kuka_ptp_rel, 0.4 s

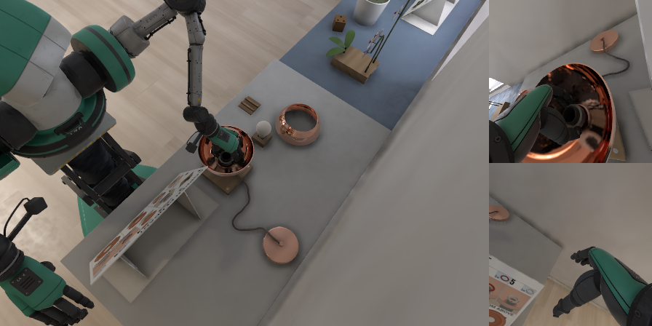R joints 118 66 -77 109 -97 89 -138, 501 -264 375, 1 1 -100, 100 0 1, 96, tips 15 -12 123, 21 106 124, 4 106 125, -13 107 122, -28 104 102. L joints -25 127 14 129 55 -52 104, 460 292 107, -1 0 -100, -91 -41 1, 44, tips 15 -16 124, 24 -76 125, 6 -76 125, -10 -40 60, -21 -40 54. Torso joints 241. Base. Camera 790 -115 1100, -24 39 -89, 78 63 6

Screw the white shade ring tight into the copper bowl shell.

R: PTP_REL {A1 -0.25, A2 0.12, A3 -0.12, A4 -0.17, A5 -0.06, A6 -0.30, A7 -0.22}
L: PTP_REL {A1 6.49, A2 13.23, A3 -18.32, A4 -6.32, A5 9.27, A6 44.01, A7 -36.64}
L: GRIP(29.9)
L: SET_ring({ring_x 0.1, ring_y -0.9, ring_z -1.1})
L: SET_little({little_x -0.4, little_y -1.2, little_z -2.3})
